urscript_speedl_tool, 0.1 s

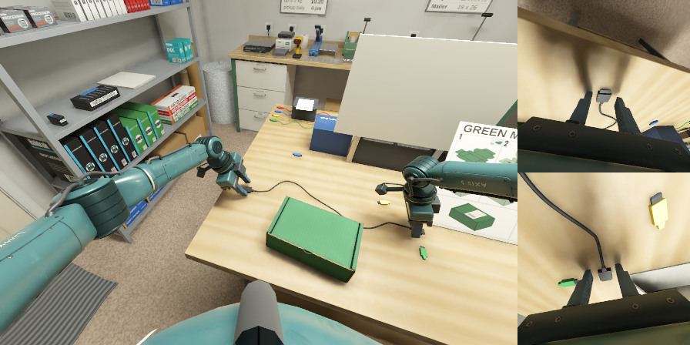R 451 545 356, 32 94 -11, 32 0 95, 41. L -46 540 509, 44 89 14, 17 -23 96, 41. Base. Head 0 43. Camera 562, 0 68 73, 100 0 0

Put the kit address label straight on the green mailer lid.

speedl(in_tool([-0.003, -0.001, -0.116, 0.00, 0.00, 0.00]), a=5) # right
rq_move(160) # right
speedl(in_tool([-0.020, 0.010, -0.090, 0.00, 0.00, 0.00]), a=5) # left
rq_move(161) # left
set_base([0.000, 0.000, 0.00])
set_head([0.00, 0.00])
